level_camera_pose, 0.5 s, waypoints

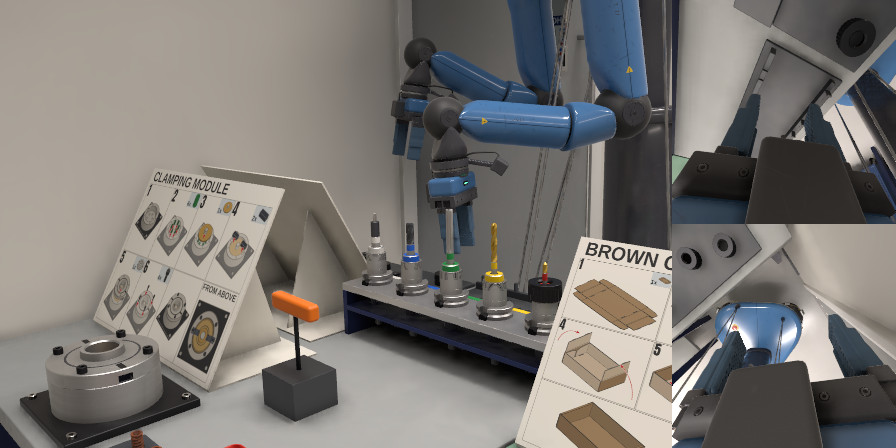R 153 193 1678, -18 98 -4, -24 -1 97, 94. L 206 313 1263, 10 99 -5, 56 -1 83, 52. Base. Camera 427, -1 21 98, 100 5 0
R538548670482598496476499597094 L551578566510599495556499583052 B500500500

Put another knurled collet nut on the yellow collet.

L548587592500600500547500588052
